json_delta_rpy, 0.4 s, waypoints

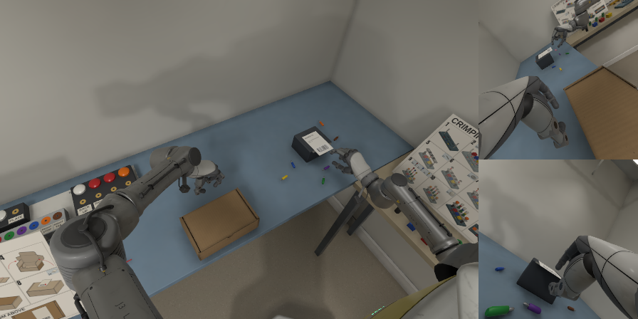R 558 -495 83, 81 -2 -59, 59 -2 81, 17, tips 15 26 134, 17 72 135, 7 47 79, -11 44 71. L 668 1 112, -7 0 -100, -4 100 1, 18, tips 15 -25 122, 18 -71 123, 7 -47 79, -11 -43 70. Base. Camera 194 191 927, 52 -33 -79, -53 -85 2

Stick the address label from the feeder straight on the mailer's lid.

{"right": {"position": {"x": 50.8, "y": -2.5, "z": -2.4}, "rotation": {"roll": 0.1, "pitch": 0.1, "yaw": 0.0}, "grip": 0.16, "thumb": {"thumb_x": 0.8, "thumb_y": 1.8, "thumb_z": 0.4}, "index": {"index_x": -0.1, "index_y": 1.3, "index_z": -0.2}, "middle": {"middle_x": 0.0, "middle_y": 0.0, "middle_z": 1.2}, "ring": {"ring_x": 0.0, "ring_y": 0.0, "ring_z": 1.2}}, "left": {"position": {"x": 0.5, "y": -0.5, "z": -0.1}, "rotation": {"roll": 0.0, "pitch": 0.0, "yaw": 0.1}, "grip": 0.16, "thumb": {"thumb_x": 0.3, "thumb_y": -3.9, "thumb_z": -0.2}, "index": {"index_x": -1.0, "index_y": -2.0, "index_z": 1.0}, "middle": {"middle_x": 0.0, "middle_y": -0.9, "middle_z": 1.3}, "ring": {"ring_x": 0.8, "ring_y": 0.0, "ring_z": 1.1}}}
